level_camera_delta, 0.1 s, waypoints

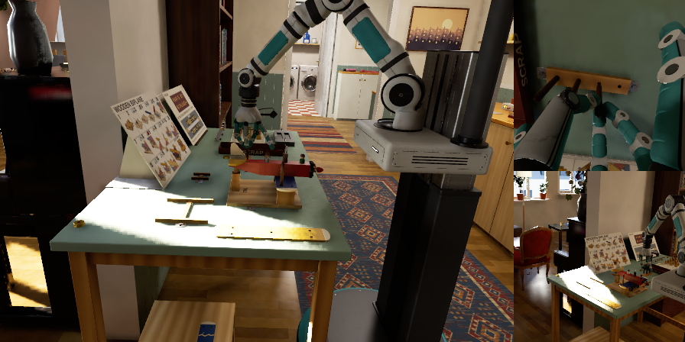R -22 366 1328, 0 100 0, -71 0 -70, 5, tips 0 -11 146, 101 -32 139, 6 8 146, -6 9 146, -101 -33 139. Base. Camera 455, 1 34 94, 100 -4 0

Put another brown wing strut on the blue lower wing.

R500487500500499500495t500505497i493502504m497495497r504495497l507502504 B500499500
